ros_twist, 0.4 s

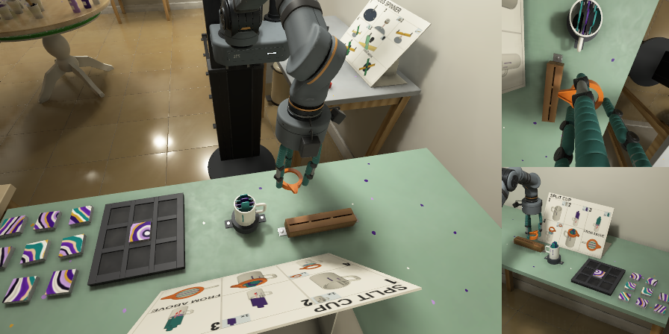R 669 32 951, 0 1 -100, -56 -83 0, 59. Camera 1018 -137 1427, -63 12 -76, 19 98 0

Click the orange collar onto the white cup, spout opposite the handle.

twist: {linear: {x: 0.020, y: -0.099, z: 0.015}, angular: {x: -0.02, y: 0.00, z: -1.20}}
gripper: {position: 0.048}
